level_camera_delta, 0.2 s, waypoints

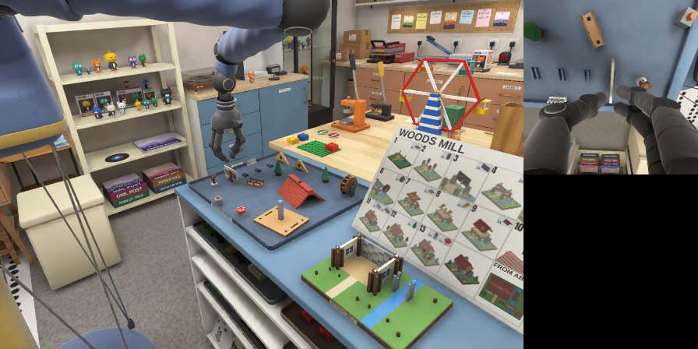R -149 438 1109, -6 99 8, -81 0 -59, 11, tips 0 -17 176, 15 16 178, -15 16 178. Camera 544, -3 43 90, 100 7 0

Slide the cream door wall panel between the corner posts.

R501507498499499500506t500495500i500504500m500505499
